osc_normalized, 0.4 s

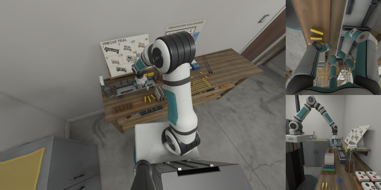R 556 138 180, 12 -13 -98, 81 -56 18, 27, tips 0 -20 147, 58 -19 147, 13 18 146, -13 18 146, -58 -19 147. Base. Head -5 58. Camera 11 182 892, 52 -5 -85, -9 -100 0

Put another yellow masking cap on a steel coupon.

[-0.396, -0.095, -0.241, -0.101, -0.062, -0.771, 0.65, 0.000, 0.000, 0.000, 0.000, 0.000, 0.000, 0.000, 0.000, 0.000, 0.000, 0.000, 0.000, 0.000, 0.000, 0.000, 0.000, 0.000, 0.000, 0.000, 0.000]
